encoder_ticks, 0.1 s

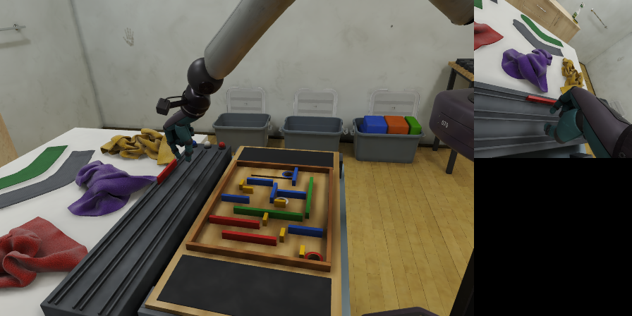R joints 19 60 -10 75 -27 15 50, 639 -302 120, -5 0 -100, 68 -73 -4, 11, tips 15 28 124, 15 66 126, 6 44 74, -10 40 66, -22 39 59. Torso joints 770. Base. Camera 561 451 481, -7 -89 -45, -99 11 -6
2259,2735,1931,2906,1737,2216,2613,11,15,28,124,15,66,126,6,44,74,-10,40,66,-22,39,59,770,0,0,2048

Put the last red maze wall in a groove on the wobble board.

2445,2818,2179,2772,1674,2216,2329,12,15,28,124,15,65,126,6,43,74,-10,40,66,-22,39,59,770,0,0,2048
